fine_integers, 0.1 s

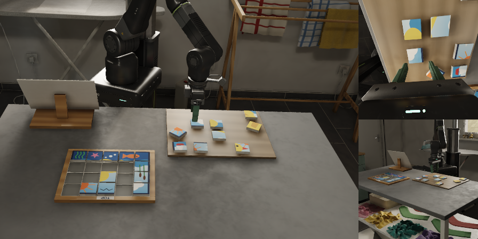R 318 424 65, 0 0 -100, 93 36 0, 55. Base. Camera 1543 732 862, -80 -24 -55, -32 94 6
31794,42448,6457,17697,25916,-41,5542,0,0,0

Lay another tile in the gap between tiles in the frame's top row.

30554,43518,5692,17731,25966,-32,5542,6,4,0
